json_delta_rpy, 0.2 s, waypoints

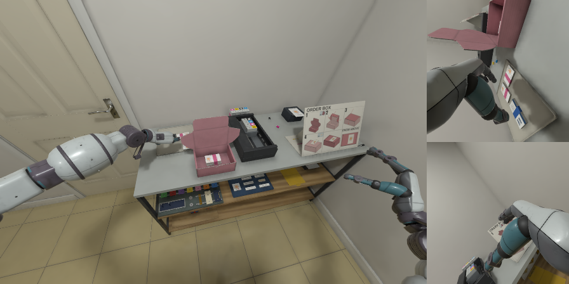R 460 -548 273, 84 53 -13, 53 -76 37, 119, tips 21 -14 152, 30 130 154, 6 130 154. L 775 270 105, 72 12 -69, -14 99 3, 63, tips 21 -1 153, 21 -115 154, 8 -54 93. Base. Head 0 45. Camera 148 0 699, 71 0 -70, 0 -100 0

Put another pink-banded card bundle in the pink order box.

{"right": {"position": {"x": 0.4, "y": -0.5, "z": -0.5}}, "left": {"position": {"x": 69.6, "y": -54.0, "z": -27.3}, "rotation": {"roll": 4.8, "pitch": 2.2, "yaw": -2.9}, "thumb": {"thumb_x": -0.1, "thumb_y": -0.2, "thumb_z": 0.0}, "index": {"index_x": 0.0, "index_y": -0.2, "index_z": 0.0}, "middle": {"middle_x": -0.2, "middle_y": 0.1, "middle_z": -0.5}}, "base": {"forward": -0.1, "left": 0.2, "turn_left": 0.0}}
